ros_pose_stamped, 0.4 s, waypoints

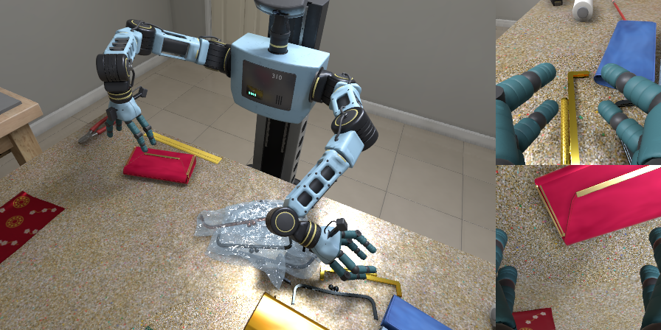R 529 -249 133, 0 0 -100, 0 100 0, 112, tips 19 -66 131, 19 66 131, -19 66 131, -19 -66 131. L 557 470 78, -19 93 -31, 98 20 0, 36, tips 19 26 131, 19 -26 131, -19 -26 131, -19 26 131. Camera 1048 374 738, -67 -30 -68, -46 89 5
right_pose: {position: {x: 0.5285, y: -0.2488, z: 0.1333}, orientation: {x: 0.000, y: -1.000, z: -0.001, w: 0.001}}
right_gripper: {position: 0.1117}
right_thumb: {thumb_x: 0.0186, thumb_y: -0.0658, thumb_z: 0.1312}
right_index: {index_x: 0.0186, index_y: 0.0657, index_z: 0.1312}
right_middle: {middle_x: -0.0186, middle_y: 0.0657, middle_z: 0.1312}
right_ring: {ring_x: -0.0186, ring_y: -0.0657, ring_z: 0.1312}
left_pose: {position: {x: 0.5569, y: 0.4704, z: 0.0781}, orientation: {x: -0.512, y: -0.627, z: -0.370, w: 0.456}}
left_gripper: {position: 0.0359}
left_thumb: {thumb_x: 0.0186, thumb_y: 0.0260, thumb_z: 0.1312}
left_index: {index_x: 0.0186, index_y: -0.0260, index_z: 0.1313}
left_middle: {middle_x: -0.0186, middle_y: -0.0260, middle_z: 0.1313}
left_ring: {ring_x: -0.0186, ring_y: 0.0263, ring_z: 0.1312}

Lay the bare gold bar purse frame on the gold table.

right_pose: {position: {x: 0.5286, y: -0.2480, z: 0.1236}, orientation: {x: 0.000, y: -1.000, z: 0.000, w: 0.000}}
left_pose: {position: {x: 0.5570, y: 0.4703, z: 0.0682}, orientation: {x: -0.512, y: -0.627, z: -0.370, w: 0.456}}
left_gripper: {position: 0.0360}
left_thumb: {thumb_x: 0.0186, thumb_y: 0.0263, thumb_z: 0.1312}
left_index: {index_x: 0.0186, index_y: -0.0260, index_z: 0.1306}
left_middle: {middle_x: -0.0186, middle_y: -0.0260, middle_z: 0.1306}
left_ring: {ring_x: -0.0186, ring_y: 0.0259, ring_z: 0.1306}
